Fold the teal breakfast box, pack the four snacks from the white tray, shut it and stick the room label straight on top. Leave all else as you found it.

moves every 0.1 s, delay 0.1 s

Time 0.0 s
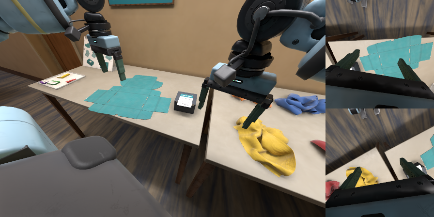C541 R540557303500600500421500561110e583514240 L452547350501600500422500562110e389510309 E538541

hold
R500497500e501504502 L500497500
R500489500e501504504 L500489500e500485496
R500481500e500499504 L500481500e500474494
R500476499e498494503 L500476499e501470494
R500477499e497492503 L500477499500500500500e501472495
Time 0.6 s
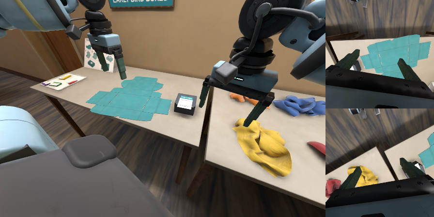C541 R541556304500600500421500562110e584520242 L453546351501600500422500562110e391508308 E538541

R500483500e498492502 L500482500e501475496
R500492501e498498502 L500491501e501483498
Re499504503 L500499501
hold
hold
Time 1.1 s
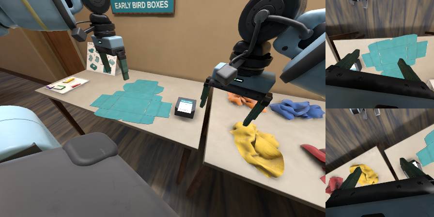C541 R542558306500600500421500562110e585526245 L454548353501600500422500562110e392507309 E538541

hold
hold
hold
B500502500
B501504501
B501507502
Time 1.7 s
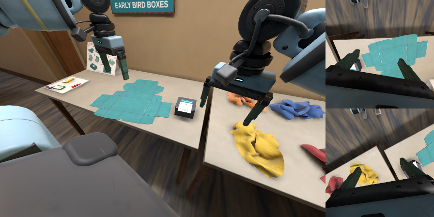C541 R542558306500600500421500562110e584526245 L454548353501600500422500562110e392507309 E538541

B501509502
B501511502
B501512503
B502514504
B502517504
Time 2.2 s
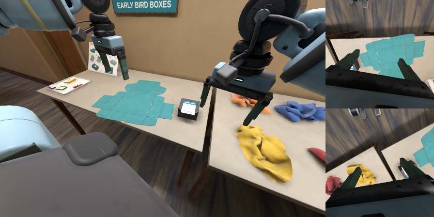C541 R542558306500600500421500562110e585526245 L454548353501600501422500562110e392507309 E538541

B502519504
B502521505
B502522505
B503524506
B503526506
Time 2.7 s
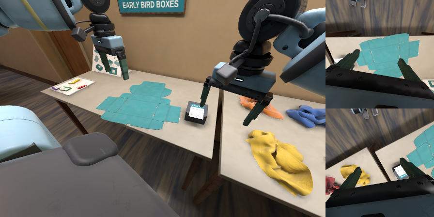C541 R542558306500600500421500562110e585526245 L454548353501600501422500562110e392507309 E538541

B503528506
B503529507
B504531507
B504532507
B503533508
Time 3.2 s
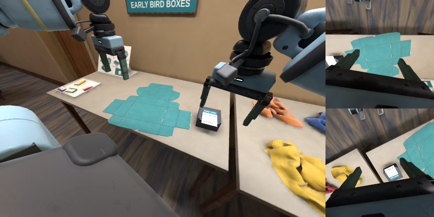C541 R542558306500600500421500562110e583526247 L454548353501600501422500562110e390507310 E538541

B503534509
B504536508
B504537508
B504537509
B504538509
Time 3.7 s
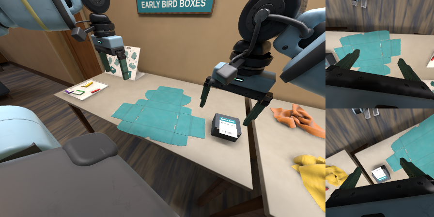C541 R542558306500600500421500562110e583526247 L454548353501600500422500562110e390507310 E538541

B504539509
B504539509
B505540509
B505540509
B504540510
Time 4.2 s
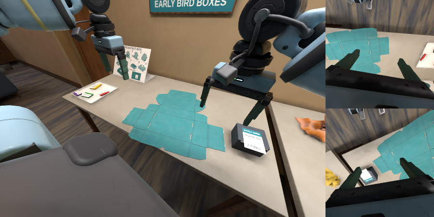C541 R542558306500600500421500562110e583526247 L454548353501600501422500562110e390507310 E538541

B504540510
B504540509
B505540509
B505540509
B504540509
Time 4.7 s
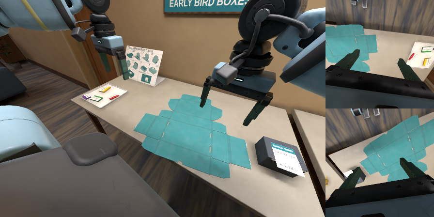C541 R542558306500600500421500562110e583526247 L454548353501600501422500562110e390507310 E538541

B504539509
B504538509
B504538509
B504537509
B504536509
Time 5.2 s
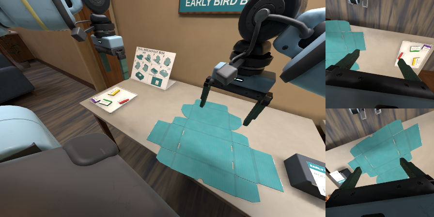C541 R542558306500600500421500562110e583526247 L454548353501600501422500562110e390507310 E538541

B504534508
B504533508
B503532507
B503531507
B503530507
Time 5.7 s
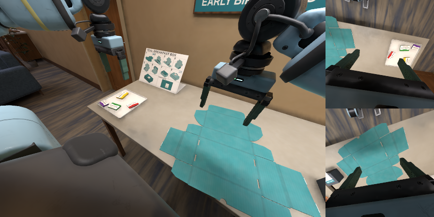C541 R542558306500600500421500562110e583526246 L454548353501600500422500562110e390507309 E538541

B503528507
B503527506
B503525506
B503523505
B502521505
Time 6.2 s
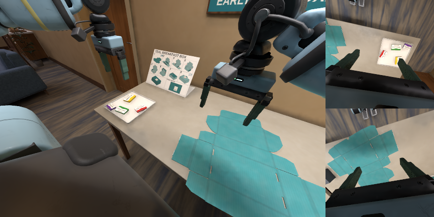C541 R542558306500600500421500562110e584526246 L454548353501600500422500562110e391507309 E538541

B502519504
B502517504
B502515504
B502513503
B501511503
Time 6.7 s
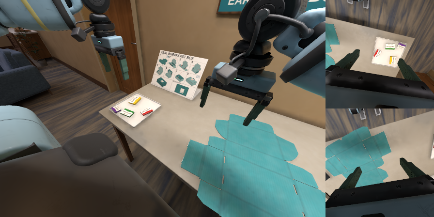C541 R542558306500600500421500562110e585526245 L454548353501600500422500562110e392507308 E538541

B501509502
B501507502
B500505501
hold
hold
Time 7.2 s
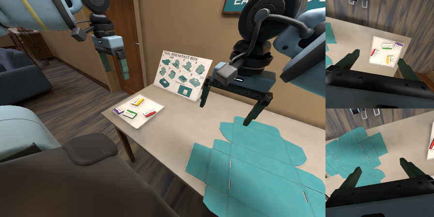C541 R542558306500600500421500562110e585526245 L454548353501600500422500562110e392507308 E538541

hold
hold
hold
hold
hold
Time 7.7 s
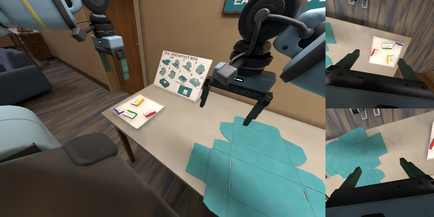C541 R542558306500600500421500562110e585526245 L454548353501600500422500562110e392507309 E538541

hold
E493502
E471510
E439522
E408534
E389541
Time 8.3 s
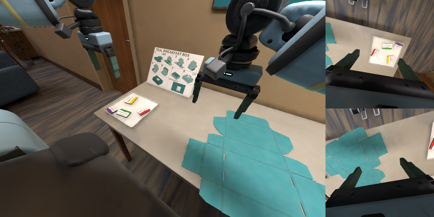C543 R534557310500600500415500553110e582525254 L441547348501600501416500554110e384506297 E532543

E389541
E407534
E440522
hold
hold
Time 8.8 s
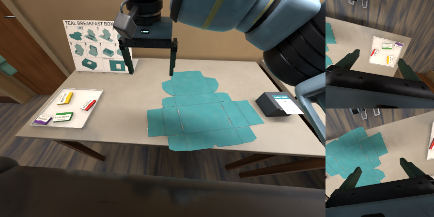C554 R488553318500600500400500503110e558521294 L389543304500600501400500504110e365502232 E502554

hold
hold
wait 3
R502501502500501500500
R507503506501504500500
R514506512501508499500e512498500
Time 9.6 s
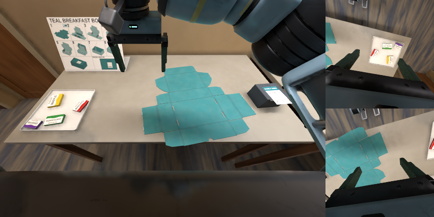C555 R485552318500600500400500500110e556520296 L386543299500600501400500500110e365501226 E500555

R523509518502511499500e519496500
R532512523502515499500e528496499
R541516526502519500500e534498499
R550519528503522500500e539497497
R558522528503525499500e542496494
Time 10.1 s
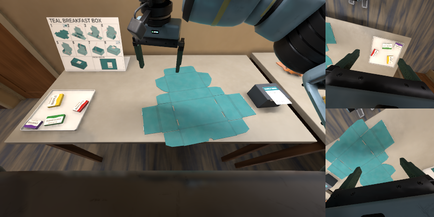C555 R499558328501600503403501524110e568519296 L386543299500600501400500500110e365501226 E500555

R564524526502527499500e544497491
R569527523501528500500e545497488
R572529518501528501500e547500485
R572529511500528501500e547501481
R570529505500527502500e544501479
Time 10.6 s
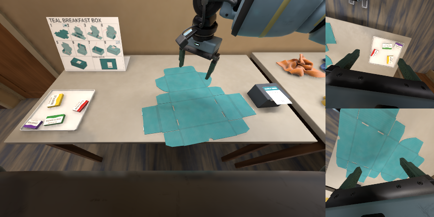C555 R538574342504600505431499572110e597518288 L386543299500600501400500500110e365501226 E500555

R566529499499526502500e540502478
R559528494499524502500e535504479
R551525492499521502500e531505479
R542522491498517502500e524506483
R532517491498513501500e517504487
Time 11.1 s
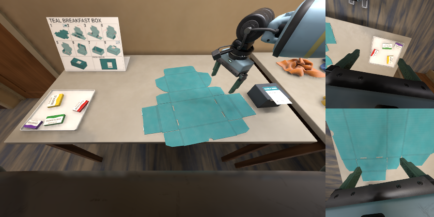C555 R568588341502600502466499594110e613520279 L386543299500600501400500500110e365501226 E500555

R521512493499509501500e512502490
R511507496500505501500
R504502498500502500500
hold
hold
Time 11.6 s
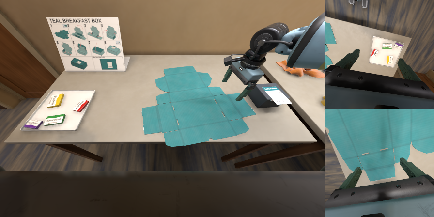C555 R579594338500600500481500598110e619522274 L386543299500600501400500500110e365501226 E500555

hold
hold
L499501500
L499503500501499499500
L498506501
L497508501501498498500e498504497
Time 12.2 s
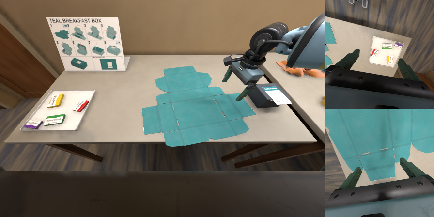C555 R578593338500600500481500598110e619522274 L386543299501600501400501499110e364502226 E500555

L496511501501498497500e497505496
L496512502502498497500e496507496
L496515502502497497500e495509496
L496518502502497496500e494512495
L496520503503497495500e493514494
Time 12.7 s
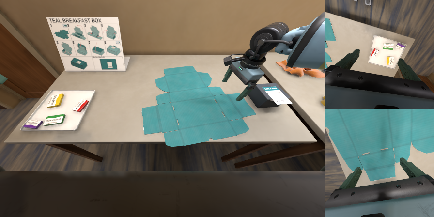C555 R578593338500600500481500598110e619522274 L383551300506600504400506495110e362507224 E500555

L496522504504496494500e493515494
L496524506504496494500e492518494
L497527508505496494500e492521495
L499529510507496493500e492524495
L500530514508497493500e491529495
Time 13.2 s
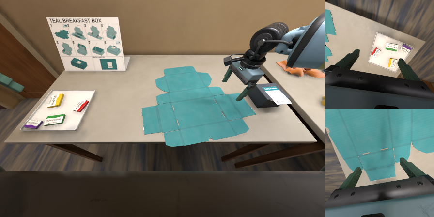C555 R578593338500600500481500598110e619522274 L382562303516598512402517490110e358515221 E500555

L502530518510497493500e492531498
L505532522512497493500e493535498
L510532526513499492500e495536503
L516531530514500492500e496539507
L523530532514500492500
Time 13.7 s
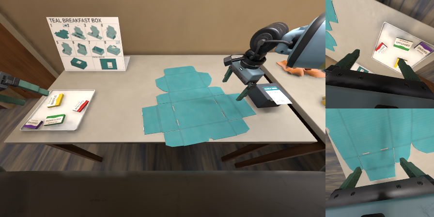C555 R578593338500600500481500598110e619521274 L385581315530589534407534491110e354537221 E500555

L532526534516502492500e502538515
L540525535516504492500e504537517
L549519536517505492500e507536522
L558513535518506492500e510535525
R500500501 L567506534519508491500e514532530
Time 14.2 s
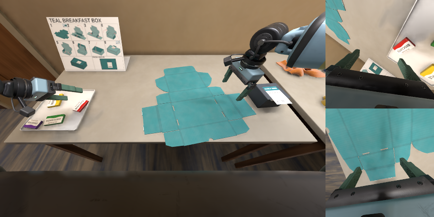C555 R578593338500600500481500598110e619522274 L404593333543573553412547507110e356554230 E500555

L573497535521509492500e518530535
R500501500 L575486537525508493500e521526539
L570475537527506494500e523520540
L559466534527505496500e523513537
L552461529527505497500e522506534
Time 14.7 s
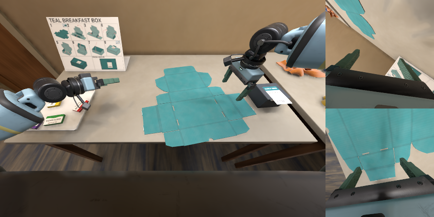C555 R578593338500600500481500598110e619521274 L445587354561535571423546544110e369570253 E500555

L550459522527506497500e522502533
L551458514527509497500e523500531
L555457505526512498500e524497531
L559458495526514499500
L562462485525516501500e526492530
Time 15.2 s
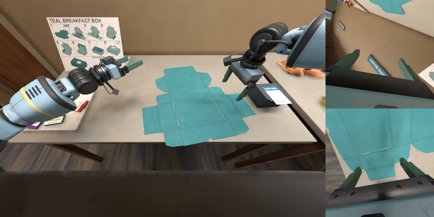C555 R578593338500600500481500598110e619522274 L472567362573500568433523571110e379570268 E500555

L563467477525519502500e527489529
L567472467525522504500e529485529
L564480460523523507500e528482526
L558490455522524509500e528481523
L553500452521525511500e527478521
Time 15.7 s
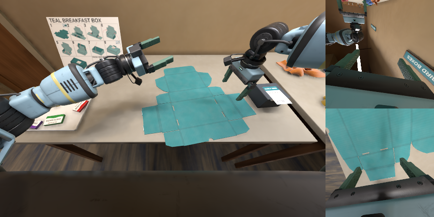C555 R578593338500600500481500598110e619522274 L507550348593481532464482592110e394563283 E500555

L547509452520525514500e528477520
L540517453519524516500e528477517
L532524456518523518500e528475515
L524530460517522520500e528475513
L516535466516520522500e525476510
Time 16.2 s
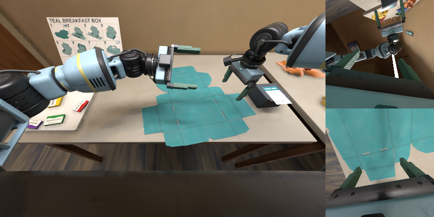C555 R578593338500600500481500598110e619522274 L531557322598505483517446582110e409551293 E500555

L508537473516518523500e525475508
L501538480516516524500e526475507
L496537487516515525500e525477505
L491536494515513525500e524477503
L487531501515510524500e523478502
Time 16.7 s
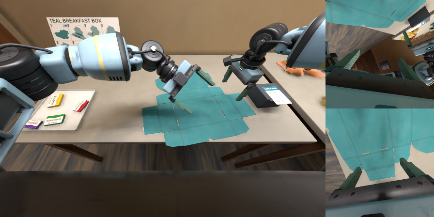C555 R578593338500600500481500598110e619522274 L534579308572558461569446548110e425536298 E500555

L483527506515508523500e519479500
L481524510514507522500e518481499
L481518513513505521500e519481498
L481514514513504520500e519482498
L482510516513503518500e515484497
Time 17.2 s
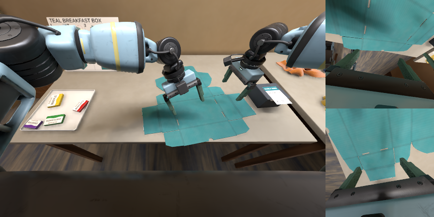C555 R578593338500600500481500598110e619522274 L525591312539587472591468528110e434528298 E500555

L482507517512502516500e514489498
L484503516510502514500
L486502515509501512500
L488500513508500510500
L490499510507500509500e507494498
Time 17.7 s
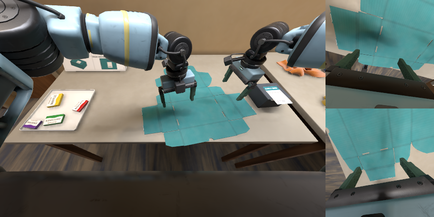C555 R578593338500600500481500598110e619521274 L516593321511599491598491520110e441520296 E500555

L492499508506501507500
L495499506504500504500
L497499504502500503500
hold
L500500500
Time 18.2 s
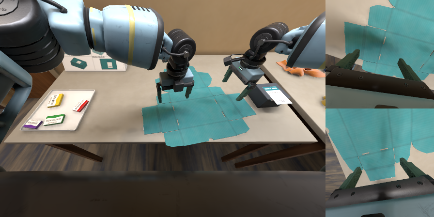C555 R578593338500600500481500598110e619522274 L512593325500600500598500519110e444518295 E500555

hold
hold
R511509515501500500460 L485509510500500500460
R521518529502500500460 L470519520500500499460
R525522535502500501460 L463524525500500499460
R525521536502500501460 L463523524500500500460
